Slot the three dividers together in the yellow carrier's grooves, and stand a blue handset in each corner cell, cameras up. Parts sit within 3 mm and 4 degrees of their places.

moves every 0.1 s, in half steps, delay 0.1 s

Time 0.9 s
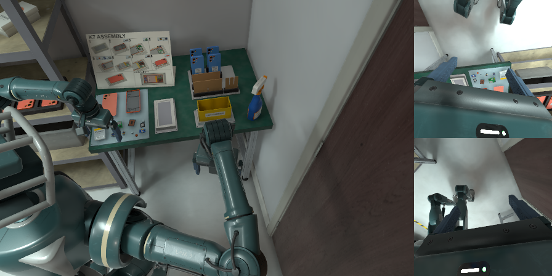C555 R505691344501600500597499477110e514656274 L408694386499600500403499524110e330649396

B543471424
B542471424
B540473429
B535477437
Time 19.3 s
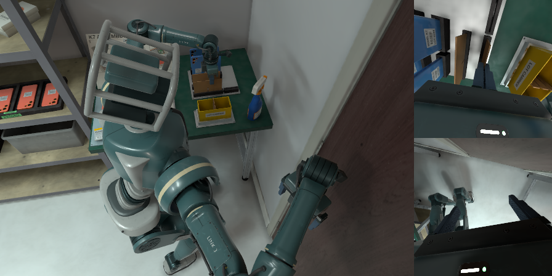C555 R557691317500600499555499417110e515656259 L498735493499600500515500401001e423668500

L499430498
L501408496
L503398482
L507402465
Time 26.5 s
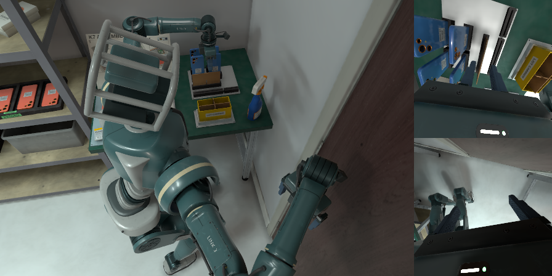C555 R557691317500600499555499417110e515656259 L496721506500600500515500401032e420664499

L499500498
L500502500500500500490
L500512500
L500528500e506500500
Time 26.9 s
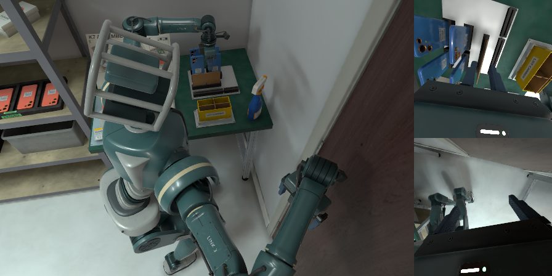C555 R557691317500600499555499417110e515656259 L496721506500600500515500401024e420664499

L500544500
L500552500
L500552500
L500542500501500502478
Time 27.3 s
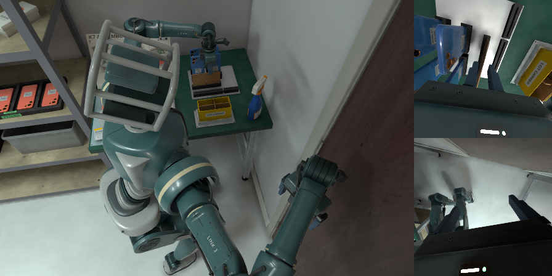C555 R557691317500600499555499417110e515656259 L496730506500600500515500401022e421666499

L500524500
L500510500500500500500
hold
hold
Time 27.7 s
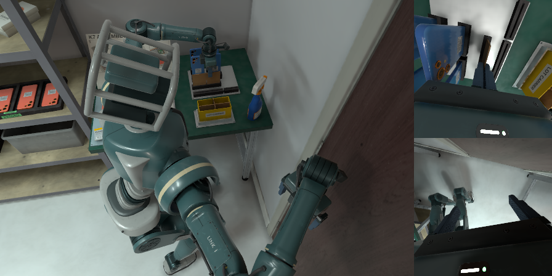C555 R557691317500600499555499417110e515656259 L496735506499600500515500401002e422668500

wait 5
L499502498
hold
hold
L499480498
L499454498
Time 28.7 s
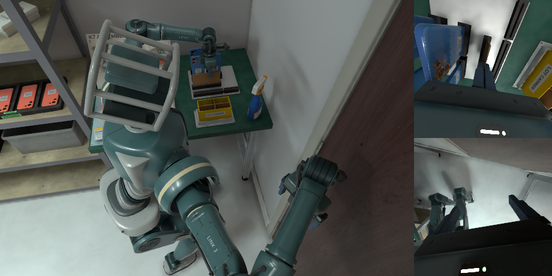C555 R557691317500600499555499417110e515656259 L496735506499600500515501401001e422668500

L501418498
L502398491
L505392474
L511404449e510458491
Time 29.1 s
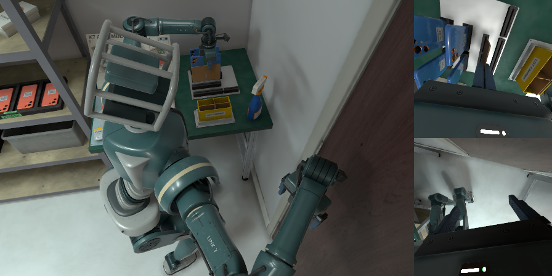C555 R557691317500600499555499417110e515656259 L496720505500600500515500401001e421664499

L515432421
L519460399
L520482386
L522494386
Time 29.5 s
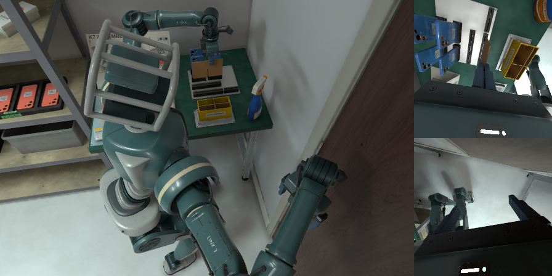C555 R557691317500600499555499417110e515656259 L499705490499600501515501401001e424656497

L522500386e544476487
L519502391e549474484
L516510417
L510516447
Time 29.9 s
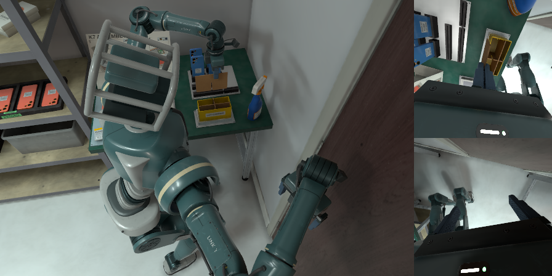C555 R557691317500600499555499417110e515656259 L503704466499600501515501401001e433652495

L504514476
L502506491
hold
hold
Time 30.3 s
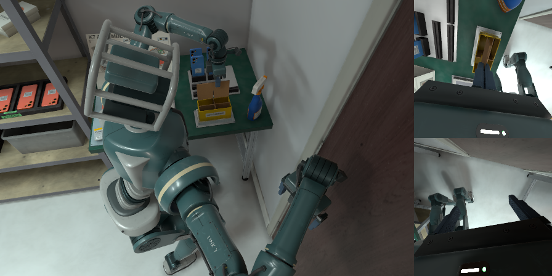C555 R557691317500600499555499417110e515656259 L504707459499600501515501401001e437651494

hold
hold
L501512502
L501524502
L500530500
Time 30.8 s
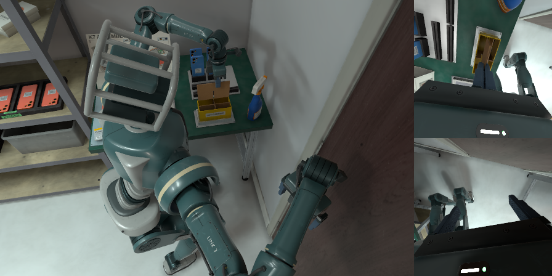C555 R557691317500600499555499417110e515656259 L504708459499600500515500401001e437652494

L500528500
L500528500
L500532500
L500546500
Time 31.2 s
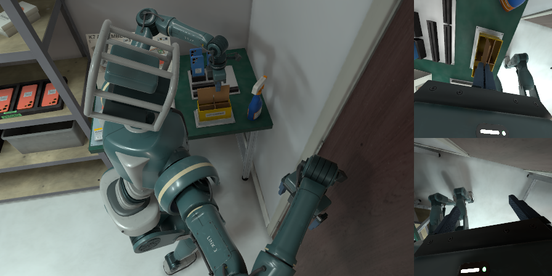C555 R557691317500600499555499417110e515656259 L504714459499600501515501401001e438654495

L500562500
L500572500e507522504
L500572500
L499558498
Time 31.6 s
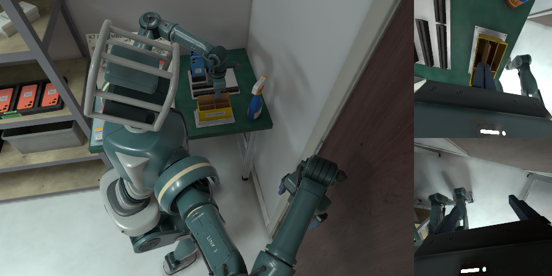C555 R557691317500600499555499417110e515656259 L504726459499600500515501401001e439658495

L499542498
L500528500
L500522500
L500514500
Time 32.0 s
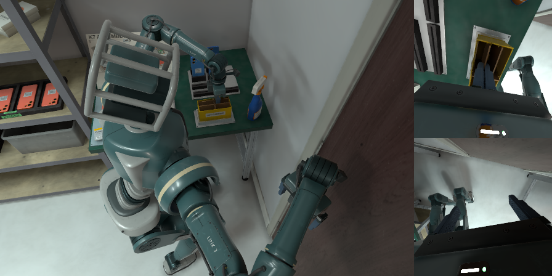C555 R557691317500600499555499417110e515656259 L504733459499600500515500401001e441661496

hold
hold
L500508500
L500510500
L500512500
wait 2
L500506500
L500502500499500498513
hold
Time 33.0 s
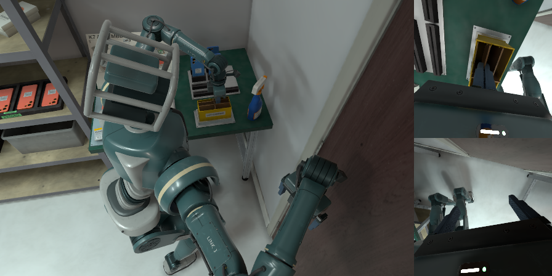C555 R557691317500600499555499417110e515656259 L504734459499600500515501401001e441662496

hold
L500498500500500500500
L500498500
hold
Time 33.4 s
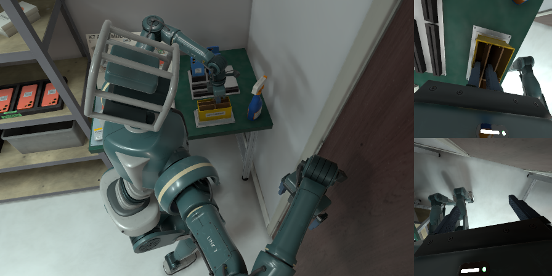C555 R557691317500600499555499417110e515656259 L504734459499600500515500401014e441662496

hold
L500482500
L499460502
L495432512
L491418526500500500522
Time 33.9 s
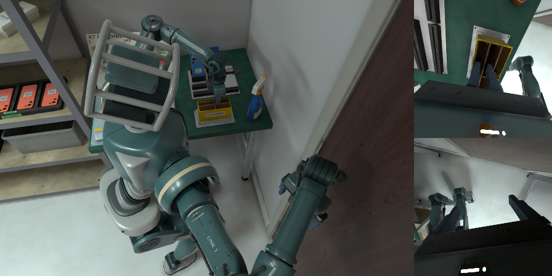C555 R557691317500600499555499417110e515656259 L504731459499600500515500401014e440661496

L482430555
L474452582e438494509
L468466599e434500508
L466468599
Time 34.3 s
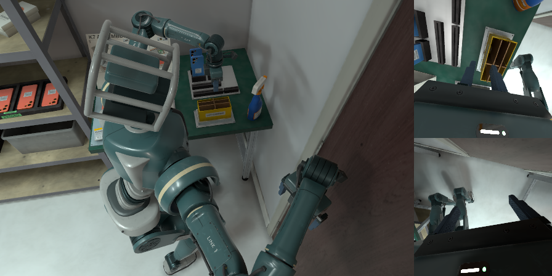C555 R557691317500600499555500417110e515656259 L501717470500600500515500401036e430658497

L468470599
L468472599
L466474601
L466478601
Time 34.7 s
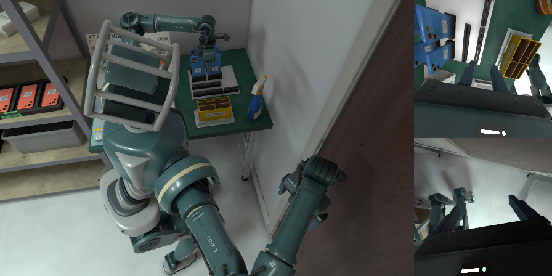C555 R557691317500600499555499417110e515656259 L494710491500600500515500401036e419659498

L468484599
L469490594e483500499
L474494576
L482496555
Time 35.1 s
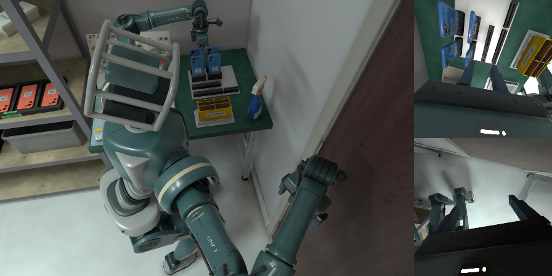C555 R557691317500600499555499417110e515656259 L488706509500600500515500401036e413661498

L491500527
hold
hold
hold
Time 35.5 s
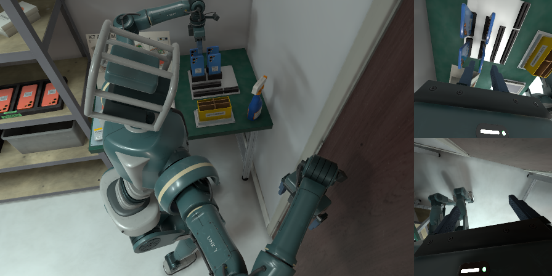C555 R557691317500600499555499417110e515656259 L485706519500600500515500401036e413661498

L500516500500500500492
L501534502
L501554502
L502562499
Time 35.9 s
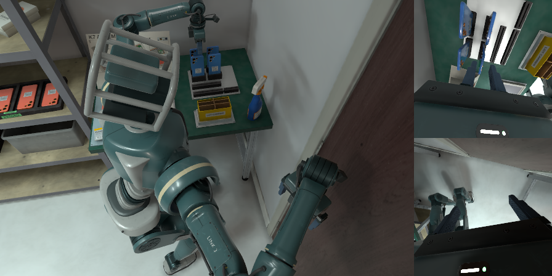C555 R557691317500600499555499417110e515656259 L485709519499600500515500401028e412662498

L500558500
L500546500500500500472
L500526500
L500512500
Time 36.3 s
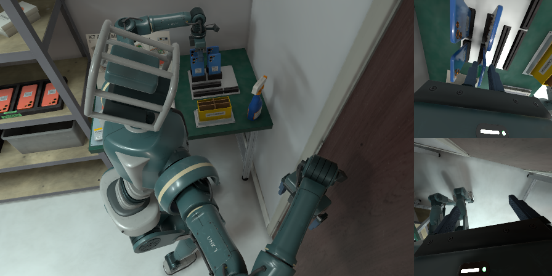C555 R557691318500600499555499417110e515656259 L485721519499600500515500401019e412666499

hold
hold
L500482500
L500456500
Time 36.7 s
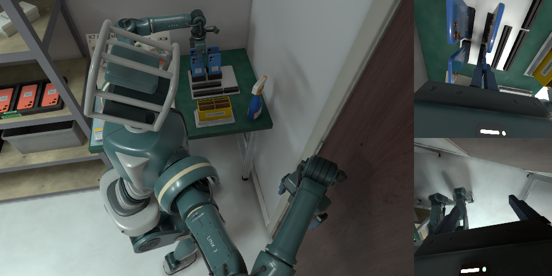C555 R557691317500600499555499417110e515656259 L485722519499600500515500401007e412666499

L502422499
L502402493e507464494
L506400469
L509414443
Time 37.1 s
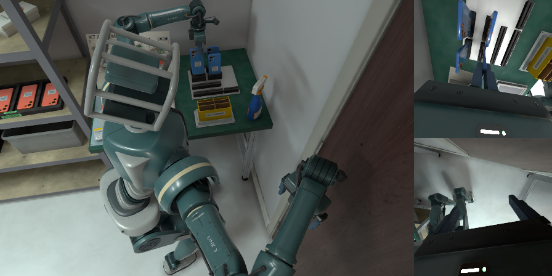C555 R557691318500600499555499417110e515656259 L485708518500600500515500401007e413662498

L513442415
L517466398
L517478391
L518480389e517474493
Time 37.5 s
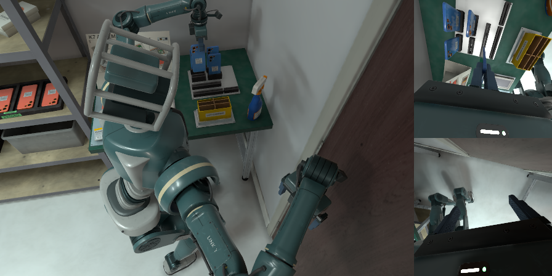C555 R557691317500600499555499417110e515656259 L487695503499600500515501401007e414657497

L518484387
L518488389
L518492389
L518496387
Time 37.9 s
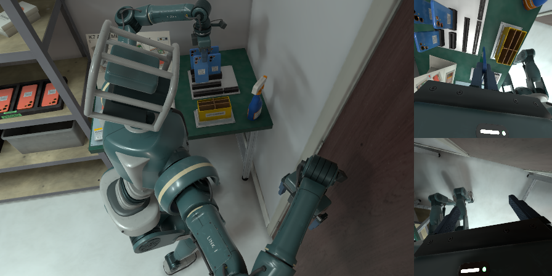C555 R557691317500600499555499417110e515656259 L491692479499600501515501401007e419652496

L518498389e549466484
L518500395e551464481
L512508420
L509516450
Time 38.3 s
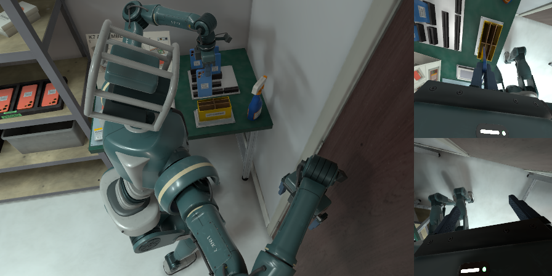C555 R557691317500600499555499417110e515656259 L495691457499600501515501401007e429645493

L504514478
hold
hold
hold
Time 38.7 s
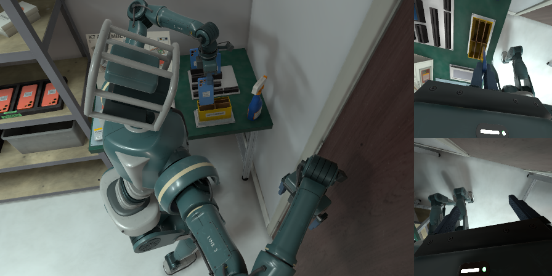C555 R557691317500600499555499417110e515656259 L496694450499600500515500401007e433644492

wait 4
L502512499
L502526499
L500536500
L500540500
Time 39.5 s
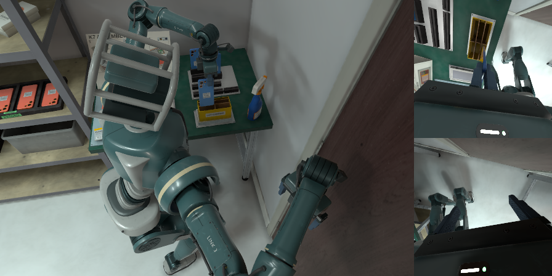C555 R557691317500600499555499417110e515656259 L496697450499600500515500401007e433645492

L500552500
L500566500
L500572500e509526508
L500568500e508520506
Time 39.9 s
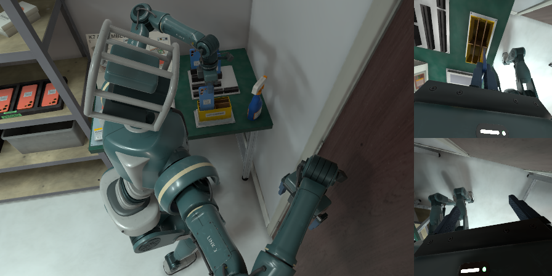C555 R557691317500600499555499417110e515656259 L496708450499600500515500401007e435650494

L499552498
L499536498
L500522500
L500516500
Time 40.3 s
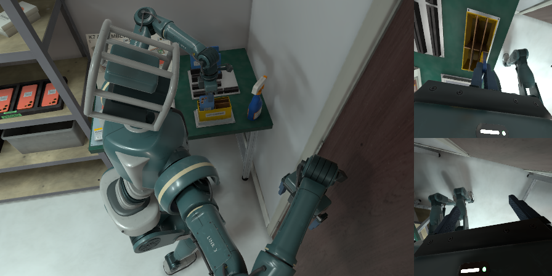C555 R557691318500600499555499417110e515656259 L496719450499600500515500401007e436653495

L500508500
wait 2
L500502500
L500506500
L500500500
hold
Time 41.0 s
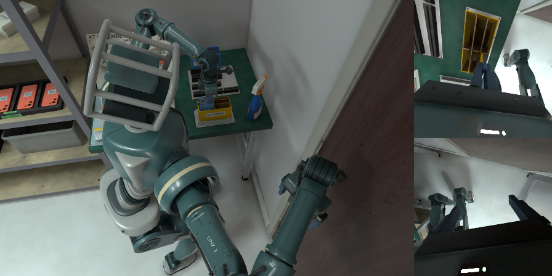C555 R557691317500600499555499417110e515656259 L496721450499600500515500401007e437654495

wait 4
L500500500500500500520
hold
hold
hold
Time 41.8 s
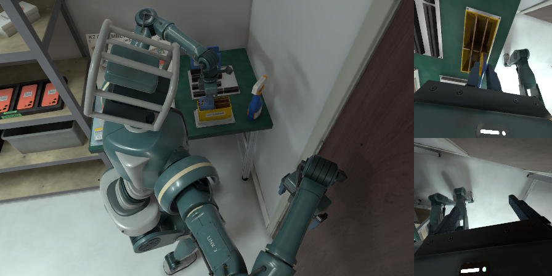C555 R557691317500600499555499417110e515656259 L496721450499600500515500401021e437654495

hold
hold
L500480500
L500458500
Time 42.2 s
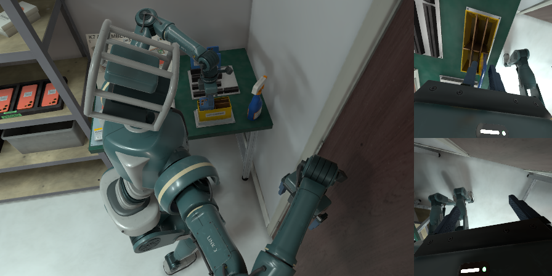C555 R557691317500600499555499417110e515656259 L496721450499600500515500401027e437654495

L500432506
L501420518500500500509
L507440552
L511470584
